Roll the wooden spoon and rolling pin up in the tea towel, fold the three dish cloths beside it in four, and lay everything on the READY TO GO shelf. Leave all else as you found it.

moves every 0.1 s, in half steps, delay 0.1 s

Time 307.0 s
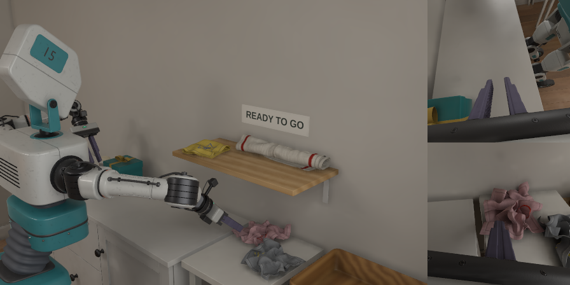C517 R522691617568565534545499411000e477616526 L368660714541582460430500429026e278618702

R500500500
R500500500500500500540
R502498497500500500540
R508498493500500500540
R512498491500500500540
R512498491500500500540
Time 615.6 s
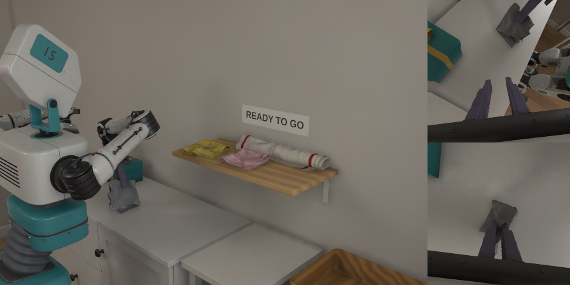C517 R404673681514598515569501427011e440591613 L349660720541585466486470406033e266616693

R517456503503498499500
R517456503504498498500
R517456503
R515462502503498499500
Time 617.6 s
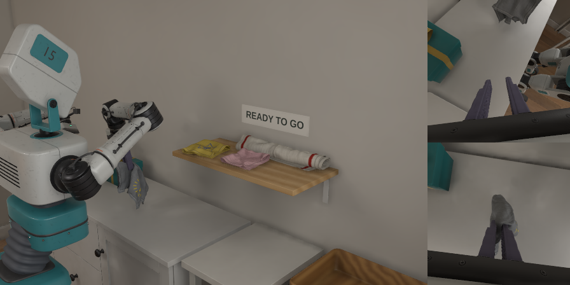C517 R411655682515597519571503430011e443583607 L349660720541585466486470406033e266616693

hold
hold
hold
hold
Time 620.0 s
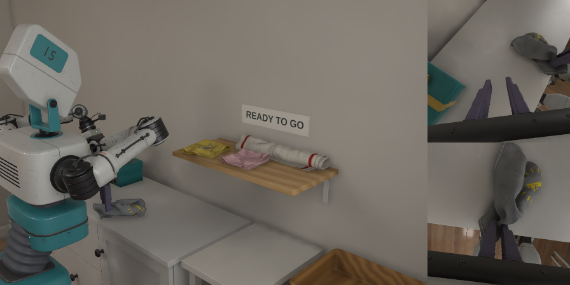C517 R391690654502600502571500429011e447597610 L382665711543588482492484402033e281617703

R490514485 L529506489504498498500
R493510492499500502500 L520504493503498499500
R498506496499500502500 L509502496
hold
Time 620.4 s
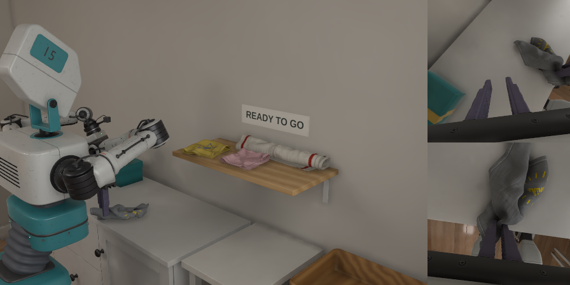C517 R389693651500600501571500429011e448599611 L388666709544589485493487401033e285618706

L502500501
hold
R500498500500500500523 L500500500
hold
hold
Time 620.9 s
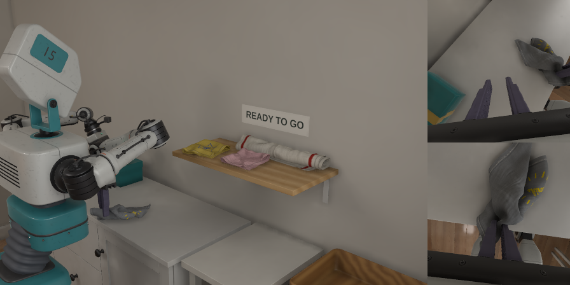C517 R390693651500600500571500429011e448599611 L389666709544589485493487401033e286618706

hold
hold
hold
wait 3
R500486500 L505500499503504499503
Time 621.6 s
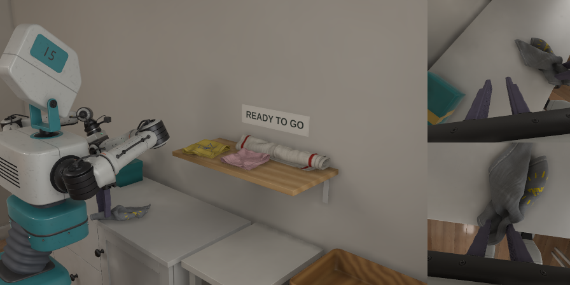C517 R390692651500600500571500429034e448599611 L388666709544589485493487401033e286618706

R500468500 L511502497505508499500
R501452498e502468488 L517502494507514500500e515494506
R504444498500498500500 L522502490510518499500
R508448493501494498500 L530502485514522499500
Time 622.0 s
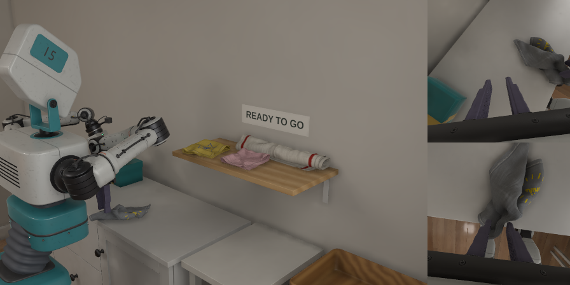C517 R390686651500600500571501429034e448595609 L391667708543589486487490401035e288617707

R515458490503488499500 L532506479516528500500
R527466485503482499500 L536508477518530501500
R539472481504480498500 L539510476518530501500
R549478475504480498500 L540510474518532501500
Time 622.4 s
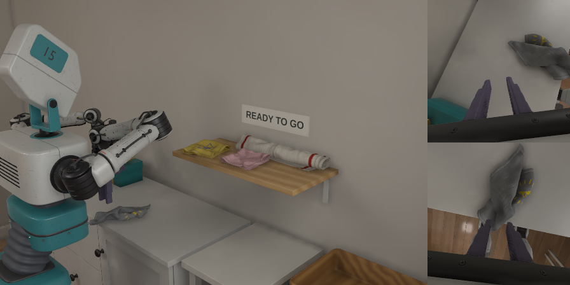C517 R393676649500600502576501436034e452590604 L397668704541590488468502405036e295617709

R554480473505480499500 L541512473518532501500
R559484474505480499500 L539514472518530501500
R560486472504480498500 L537514471518530501500
R554490473504480498500 L536514472518532501500
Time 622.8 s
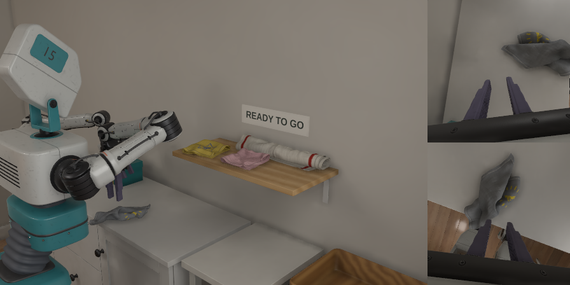C517 R405672643501600507585503448034e461588592 L406671698538592491446514417036e306617712

R550492478504480498500 L535514474516532500500
R547496478504478498500 L533516475515532502500
R546498480505478499500 L531520474515532502500e546494501
R545498482506478497500 L531520474515532502500
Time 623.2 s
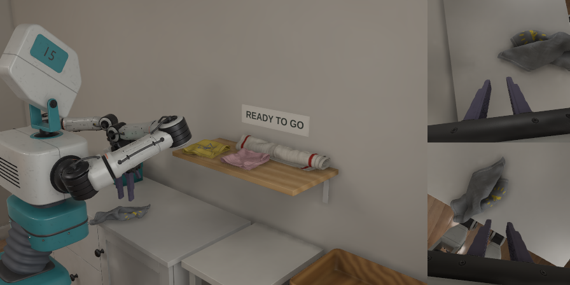C517 R416670638501599510593503463034e469590580 L414674693535593494428523435036e317618712

R542496483506478497500 L530520476515532502500
R541496484506478497500 L527524476515532502500
R541498484506478497500 L527526476515532502500
R537500487504480498500 L525524477513530501500
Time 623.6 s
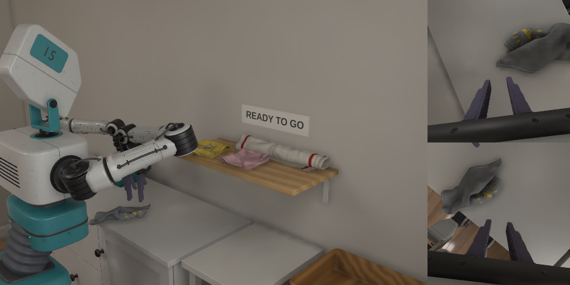C517 R425669634501599516598503479034e475593567 L420679687532595497414528457036e327618712

R534500489504484498500 L520520481511526501500
R525498493504488498500 L514516487508518502500
R515498495503492499500 L509512492506512501500
R506500497501496498500 L505506496504506500500
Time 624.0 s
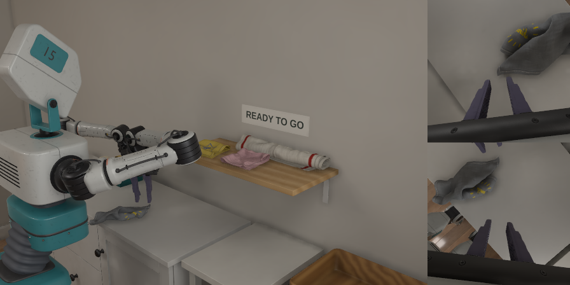C517 R433669631500598519600502492034e477596558 L425683683530595499407529477036e334619711

hold
hold
hold
L501508498500500504500
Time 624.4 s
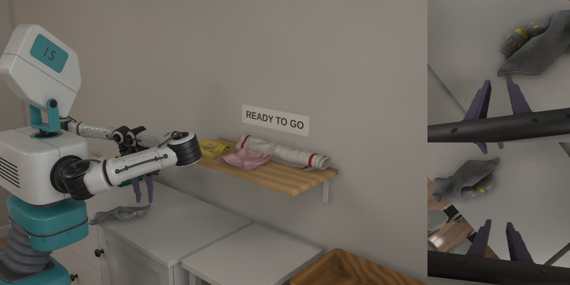C517 R433669631500598520600501494034e477596557 L425684682530595500407530480036e335619710

L504520498500498512500
L505532496498496520500
L506538497498494524500
L506540497499494527500
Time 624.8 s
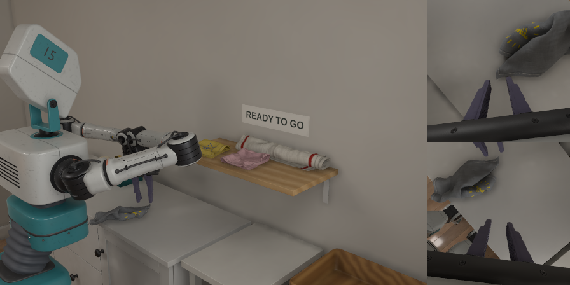C517 R433669631500598520600501494034e477596557 L426688682522598499405522479036e341620709

L506540494501494526500
L503534495501496522500
L504522498501498514500
L500512500500498507500
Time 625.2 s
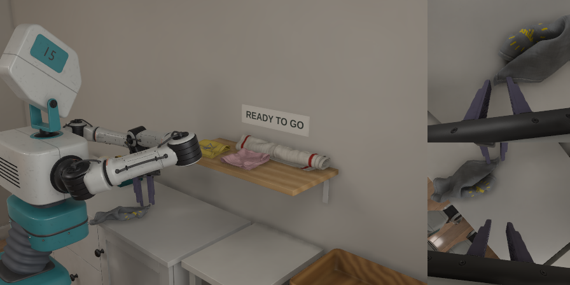C517 R433669631501598520600501494034e477596557 L427696681503600500403503475036e354622703

hold
L500500500
hold
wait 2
L500504500
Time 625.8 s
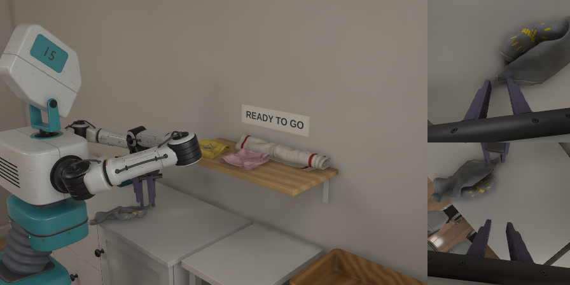C517 R433669631500598520600501494034e477596557 L427698681500600500403500474036e356622702

L500508500
L500510500
L500510500
hold
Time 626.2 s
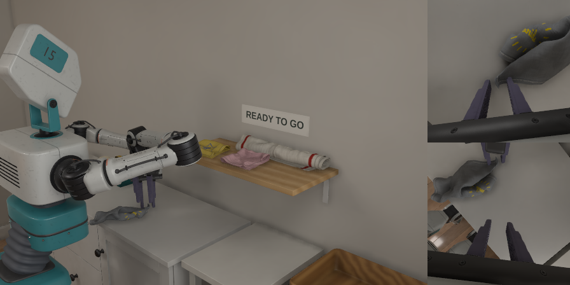C517 R433669631500598520600501494034e477596557 L427699681500600500403500474036e356623702

L500510500
hold
hold
L500510500500500500497
hold
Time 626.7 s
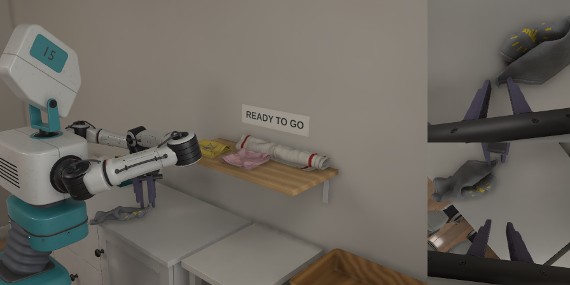C517 R433669631500598520600501494034e477596557 L427699681500600500403500474036e356623702

hold
hold
L500508500
R502500501 L502508501501500498497
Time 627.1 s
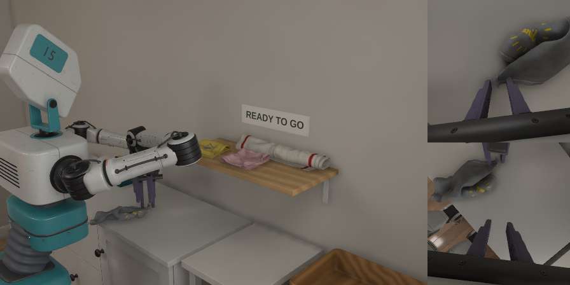C517 R433669631500598520600501494034e477596557 L427699681499600500403499474033e356623702

hold
L500508500501500498497
hold
L500508500501500498497
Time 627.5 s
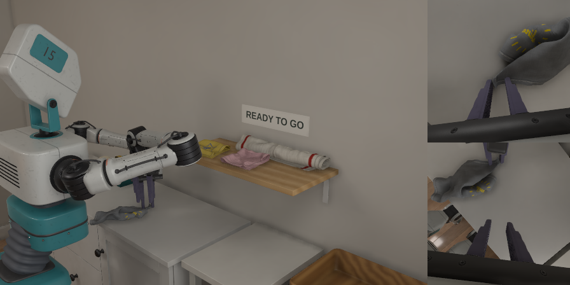C517 R433669631500598520600501494034e477596557 L427699681500600500403499474028e356623702

hold
L502510501501500498497
hold
L500510500500500500497
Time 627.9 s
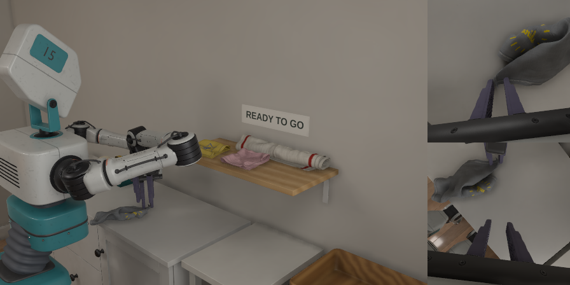C517 R433669631501598520600501494034e477596557 L427699681500600500403500474022e356623702

hold
L500508500500500500497
hold
L502510501501500498497
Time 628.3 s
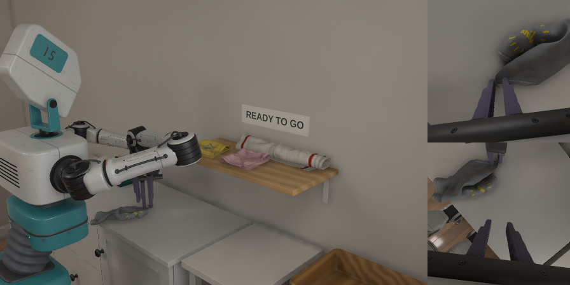C517 R433669631501598520600501494034e477596557 L427699681499600500404499474017e356623702

hold
L500510500501500498497
hold
L500510500500500500497
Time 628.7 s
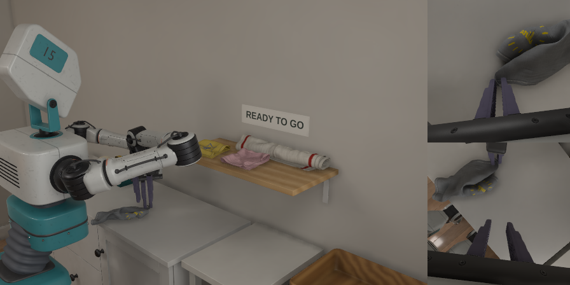C517 R433669631501598520600501494034e477596557 L427699681500600500404500474012e356623702

hold
L500510500500500500497
hold
L497510501
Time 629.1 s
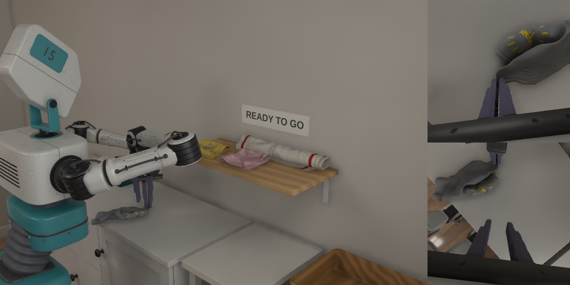C517 R433669631500598520600501494034e477596557 L428699681500600500404500474004e356623702

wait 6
L497512501500502500497
hold
hold
L497512501502500501504
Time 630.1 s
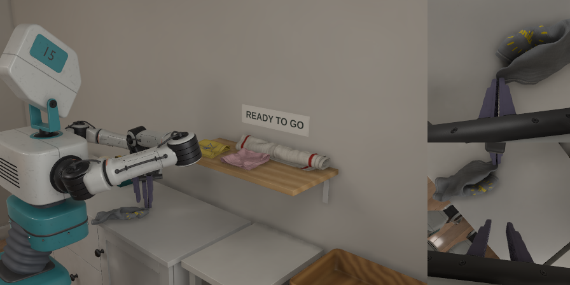C517 R433669631501598520600501494034e477596557 L428699681501600499403501474004e356623702

hold
L497510501499500502504
hold
hold
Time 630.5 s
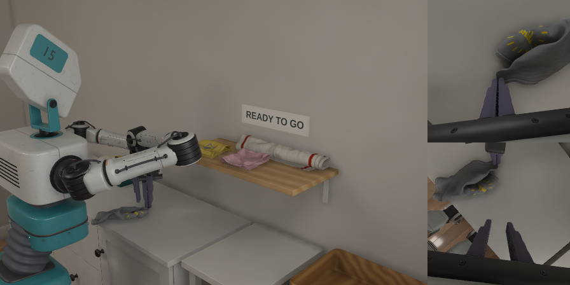C517 R433669631500598520600501494034e477596557 L428699681501600500403501474002e356623702

hold
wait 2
L495494504502498501500
L491486508
L488474514500496500500
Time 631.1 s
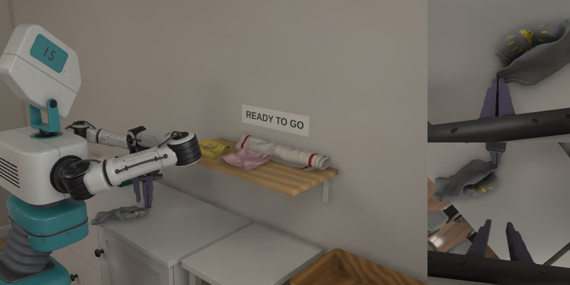C517 R434669631500598520600501494034e477596557 L427698681500600500404500474002e355623702

L481466521500492500500
L472468533498490499500
L462472543496490495500
L453478549496492495500
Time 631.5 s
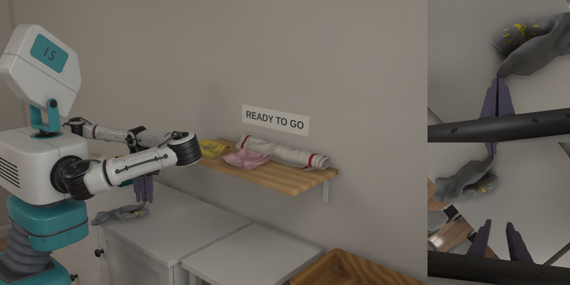C517 R434669631500598520600501494034e477596557 L423692686501600500405501469002e350619705

L449484554496492495500
L449490554495490497500
L450494552495490497500
L449498549496490495500
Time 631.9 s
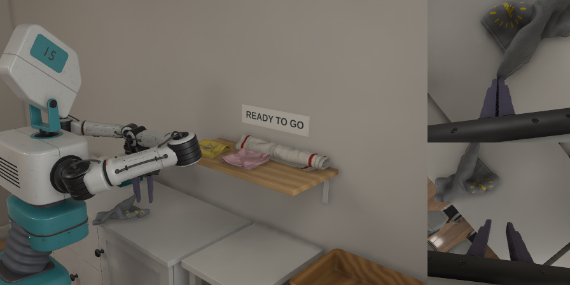C517 R434669631500598520600501494034e477596557 L413688697505600496407503462002e335619710

L448500551494488494500
L448502551494488494500
L451502550496490495500
L456504544498490496500
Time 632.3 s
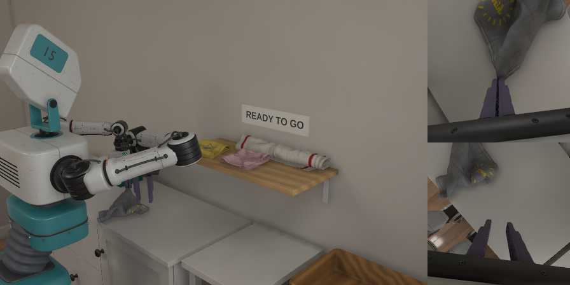C517 R434669631500598520600501494034e477596557 L401688709510599493411505454002e320620712

L460506537498490496500
L470506529498494496500
L479502520498496499500
L491502511
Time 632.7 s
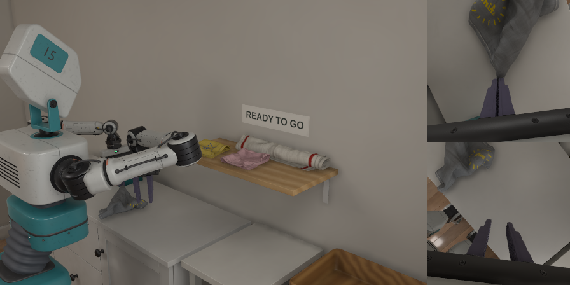C517 R433669631500598520600501494034e477596557 L393689717514599491414507449002e309620712

L498500503500498500500
L500500500
hold
L500498500
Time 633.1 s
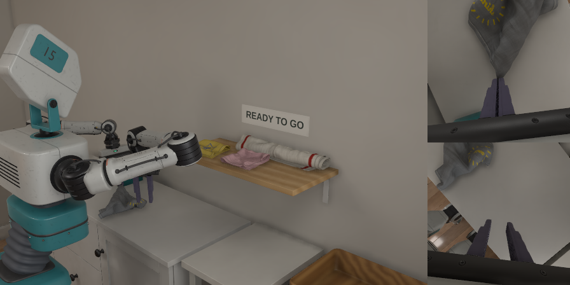C517 R434669631500598520600501494034e477596557 L392689718514599491415507448002e308621712

R499500502502498501500 L504490498
R500502504502494501500 L508476493499500497500
R501502505502492501500 L511458488500500496500
R500504509504490500500 L515446486501500494500e499476502
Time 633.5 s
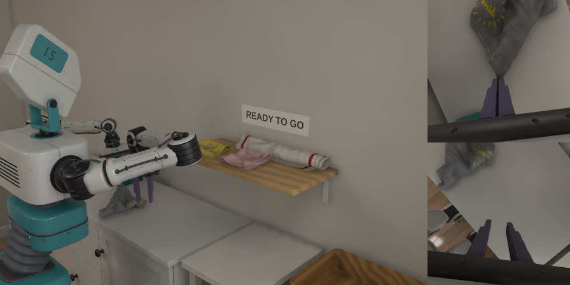C517 R433669631500598521600501496034e477596557 L393686718514598491415507447002e309620712

R499504511506486501500 L520434481501498494500
R500506512506484501500 L524426479501498494500
R502506513506484501500 L527424476500500491500
R499506513507484500500 L528424475500500491500
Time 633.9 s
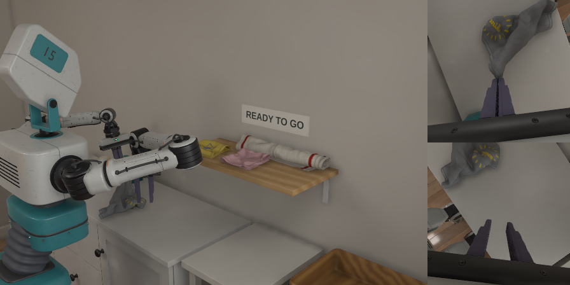C517 R434670633497597524600502505034e478598555 L397672714519598492416512447002e309615712

R499506513507484500500 L528426475500498491500
R500508516509484500500 L528426475500498491500
R500508516512484500500 L531426474500498491500
R500508516513484498500 L534428473503498490500
